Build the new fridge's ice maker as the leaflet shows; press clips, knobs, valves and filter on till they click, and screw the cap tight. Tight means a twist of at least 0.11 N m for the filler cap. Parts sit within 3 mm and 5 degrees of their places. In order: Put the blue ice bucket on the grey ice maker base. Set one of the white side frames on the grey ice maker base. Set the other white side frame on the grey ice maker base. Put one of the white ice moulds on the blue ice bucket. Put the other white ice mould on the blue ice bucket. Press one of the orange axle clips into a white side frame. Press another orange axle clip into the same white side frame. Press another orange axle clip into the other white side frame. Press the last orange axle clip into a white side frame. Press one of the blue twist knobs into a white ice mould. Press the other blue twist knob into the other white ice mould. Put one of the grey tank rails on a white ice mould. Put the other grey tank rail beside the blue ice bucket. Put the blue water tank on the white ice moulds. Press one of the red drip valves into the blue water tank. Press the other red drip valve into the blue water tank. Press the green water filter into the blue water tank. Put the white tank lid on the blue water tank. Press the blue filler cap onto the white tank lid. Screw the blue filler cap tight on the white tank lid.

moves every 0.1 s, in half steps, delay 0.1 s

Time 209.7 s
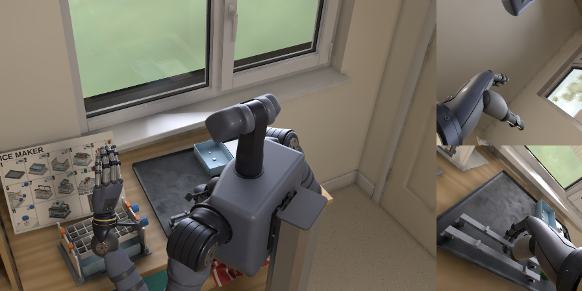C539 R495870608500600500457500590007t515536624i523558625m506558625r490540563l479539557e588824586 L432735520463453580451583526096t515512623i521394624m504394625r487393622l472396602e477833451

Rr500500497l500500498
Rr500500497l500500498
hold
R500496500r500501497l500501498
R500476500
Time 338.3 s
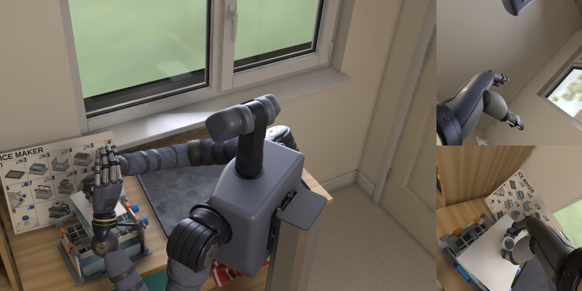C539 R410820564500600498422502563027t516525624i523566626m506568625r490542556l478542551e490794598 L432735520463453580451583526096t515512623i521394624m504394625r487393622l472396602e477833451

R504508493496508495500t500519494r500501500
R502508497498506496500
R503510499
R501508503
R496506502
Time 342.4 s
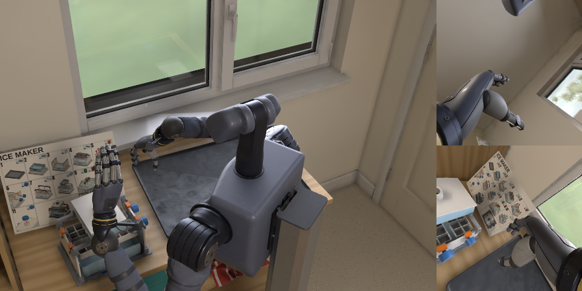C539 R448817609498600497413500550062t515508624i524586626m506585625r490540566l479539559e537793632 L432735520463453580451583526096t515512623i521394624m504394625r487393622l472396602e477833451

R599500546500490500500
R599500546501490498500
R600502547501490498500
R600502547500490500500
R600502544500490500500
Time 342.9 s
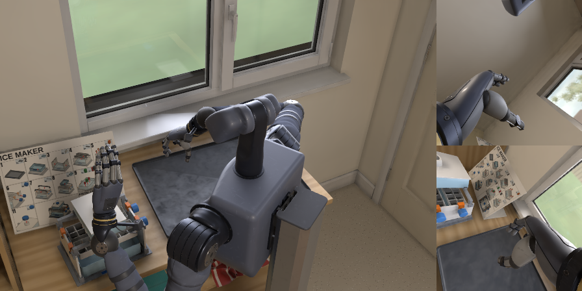C539 R475817622498600497409500541062t515508624i524586626m506585625r490540566l479539559e572778638 L432735520463453580451583526096t515512623i521394624m504394625r487393622l472396602e477833451

R600504544500490500500
R600510540500490500500e579344458
R601518536500490500500e556362450
R599530530500490500500e533388452
R596542523501490498500
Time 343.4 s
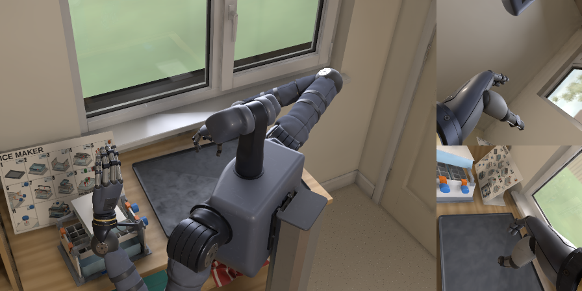C539 R506822634499600498405499531062t515508624i524586626m506585625r490540566l479539559e599734626 L432735519463453580451583526096t515512623i521394624m504394625r487393622l472396602e477834451

R592554516500490500500
R589562509500490500500
R587568505500490500500
R584570502500490500500
R584570499501490498500
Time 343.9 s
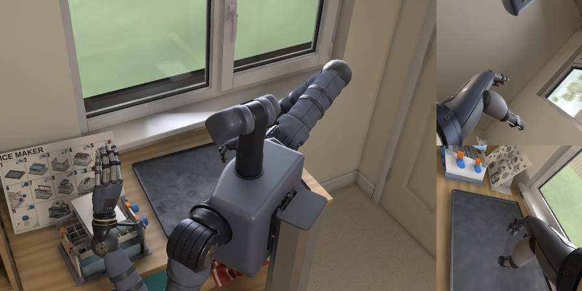C539 R528837637499600498403499523062t515508624i524586626m506585625r490540566l479539559e601727622 L432735519463453580451583526096t515512623i521394624m504394625r487393622l472396602e477834451

R584570499501490498500
R584572499500492500500
R583572500500492500500
R583570500501490498500
R580568501501490498500
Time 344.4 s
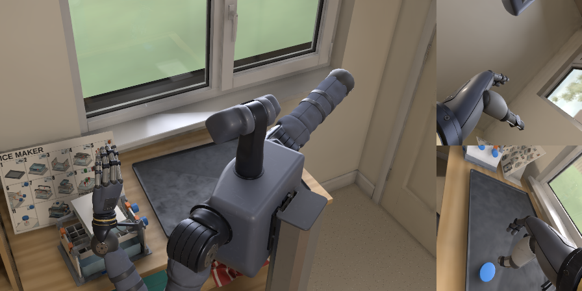C539 R553858637499600499401499513062t515508624i524586626m506585625r490540566l479539559e605737623 L432735519463453580451583526096t515512623i521394624m504394625r487393622l472396602e477834451

R567556500501492498500
R549540501501494498500
R526520500
hold
hold
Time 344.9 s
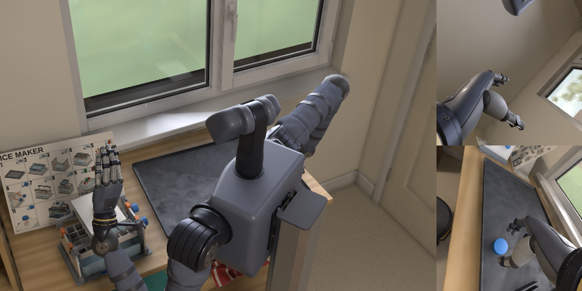C539 R564867637499600499400499508062t515508624i524586626m506585625r490540566l479539559e603743625 L432735520463453580451583526096t515512623i521394624m504394625r487393622l472396602e477834451

hold
hold
R499514502
R498528503
R498532503
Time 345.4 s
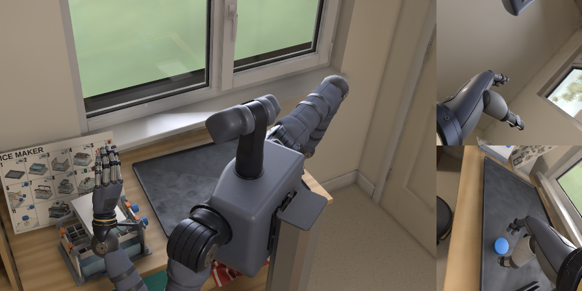C539 R564869637500600499400500509062t515508624i524586626m506585625r490540566l479539559e603744626 L432735519463453580451583526096t515512623i521394624m504394625r487393622l472396602e477834451

R500530500
R500528500
R500526500
R500514500
R500504500
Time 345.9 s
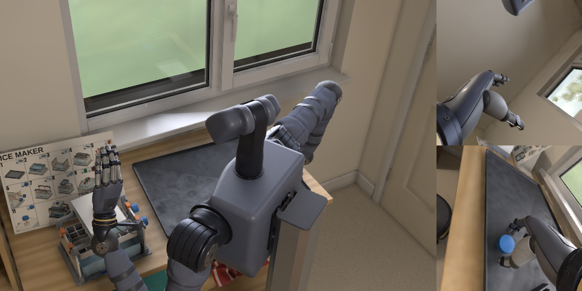C539 R564877637500600499400500508062t515508624i524586626m506585625r490540566l479539559e599751629 L432735519463453580451583526096t515512623i521394624m504394625r487393622l472396602e477834451

hold
Rt500505500i500496500m500496500
Rm500495500
Rt500505500i500496500m500495500
Rt500504500i500495500m500495500
Rt500504500i500495500m500495500
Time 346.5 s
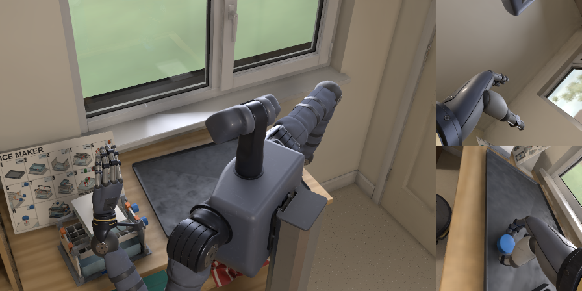C539 R564877637500600499400500508053t515513624i524581626m506580625r490540566l479539559e599752629 L432735520463453580451583526096t515512623i521394624m504394625r487393622l472396602e477834451

Rt500504500i500495500m500495500
Rt500504500i500495500m500496500
Rt500504500i500495500m500496500
Rt500504500i500494500m500496500
Rt500500499i500499500m501500500
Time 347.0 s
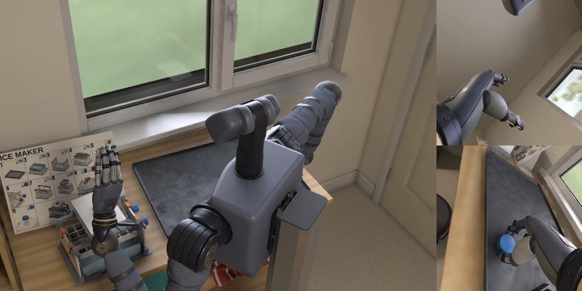C539 R564877637500600499400500508041t515518625i524574626m506574625r490540566l479539559e599752629 L432735520463453580451583526096t515512623i521394624m504394625r487393622l472396602e477834451

Rt500508499i500497499m500498499
Rt501516497i499494498m500494498r500500497l500500498
Rt502521496i499490498m499491498
Rm500491498r500500497l501500497
Rt502519496i499489498m500490497r500500497
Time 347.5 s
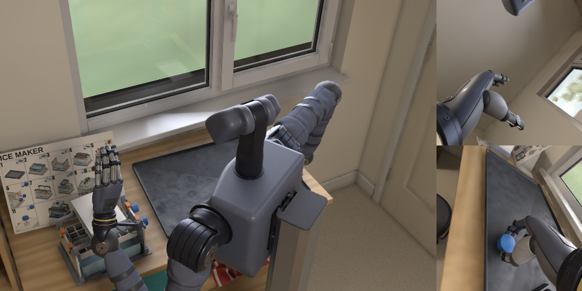C539 R564877637500600499400500508037t515521624i524573625m506573625r490540563l479539557e599752629 L432735520463453580451583526096t515512623i521394624m504394625r487393622l472396602e477834451

Rl501501498
Rr500500497l500500498
hold
Rr500500497l500500498
Re510502495
hold
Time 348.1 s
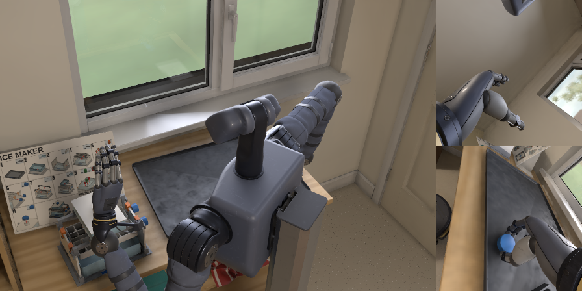C539 R564877637500600499400500508037t515520624i524572625m506572625r491540559l479539554e599752629 L432735520463453580451583526096t515512623i521394624m504394625r487393622l472396602e477834451

R498500499502500501500r499501499l500501498e514504490 Le497500501
R501500498e515502491
Re513504491
Rr500501499l500501499e513502491 Le504496500
Re515504491
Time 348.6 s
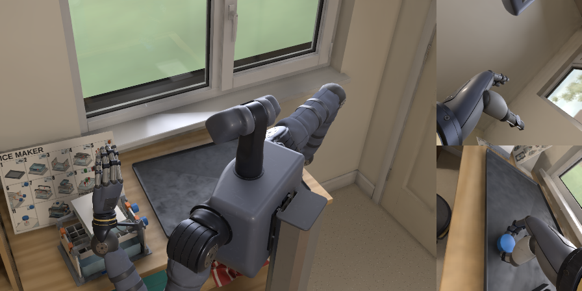C539 R564877637499600500400499508037t515520624i524572625m506572625r490541557l479541551e602753627 L432735519463453580451583526096t515512623i521394624m504394625r487393622l472396602e476834451

R497494501
R488476497500496500500r500502499
R472456496500490500500
R444444491500480500500
R422438488500472500500
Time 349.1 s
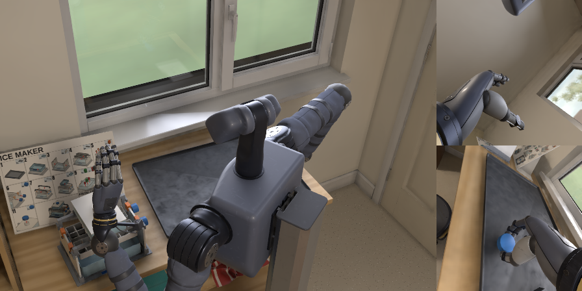C539 R561872637499600500400499505036t515521624i524572625m506571624r490543556l478542551e606750624 L432735520463453580451583526096t515512623i521394624m504394625r487393622l472396602e477834451

R410438488499470502500
R409438490499470502500
R409436490499470502500
R410436488499468502500
R409436487499468502500
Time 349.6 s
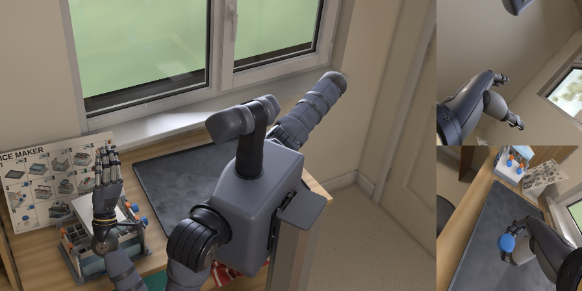C539 R538855634499600500403499478036t515521624i524572625m506571624r490543556l478542551e600740627 L432735520463453580451583526096t515512623i521394624m504394625r487393622l472396602e477834451

R408436484500468500500
R407438479499468502500
R408442473499468502500
R411446460499470502500e481534519
R417452452500472500500e499584513
